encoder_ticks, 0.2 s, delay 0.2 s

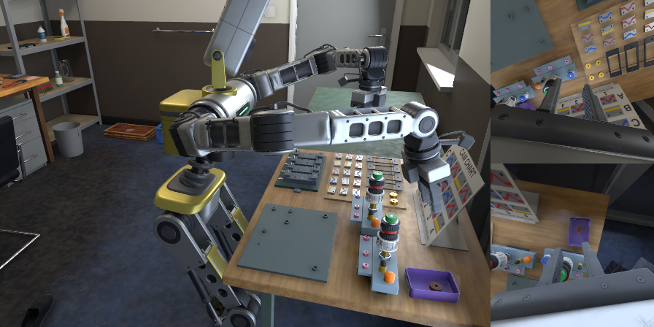R joints 110 31 -109 64 -72 70 5, 622 -202 246, 31 15 -94, 42 -91 0, 33. L joints 109 33 -90 90 -73 100 -152, 458 132 285, 0 0 -100, 52 85 0, 36. Torso joints 357. Base. Camera 472 -1044 703, -29 86 -43, 95 32 -2
3303,2404,802,2781,1224,2846,2110,33,3294,2418,1022,3077,1212,3184,318,36,357,0,0,2048

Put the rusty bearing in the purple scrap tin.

done
